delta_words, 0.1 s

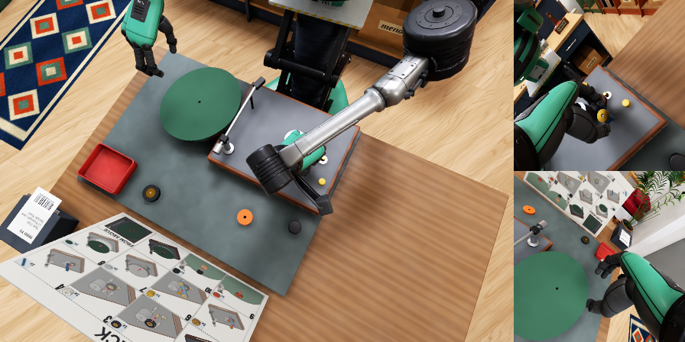R -240 539 436, -1 100 0, -47 0 -88, 50, tips 15 14 124, 24 79 125, 6 79 125, -10 40 66, -22 39 60. L 68 644 211, -2 100 0, -67 -2 -74, 33, tips 15 -23 124, 23 -71 126, 7 -71 125, -10 -40 65, -22 -39 59. Base. Camera 1588, -6 95 30, 100 6 0

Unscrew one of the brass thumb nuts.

R up 1 open 1t500500500i500500500m500500500r500500500l500500500 L up 1 tipnear 1 cw 30 open 1t500500500i500500500m500499500r500500502l500500500 B500500500
